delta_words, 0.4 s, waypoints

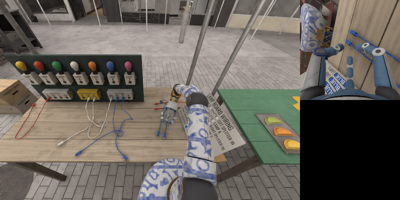R 120 700 468, -34 61 -71, 21 79 58, 36, tips 0 -26 147, 22 13 146, -23 13 146. Base. Head 0 46. Camera 774, 0 72 70, 100 0 0

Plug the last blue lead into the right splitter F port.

R right 6 down 4 near 7 tipnear 2 ccw 8 tipright 2 close 1t500500500m501500500
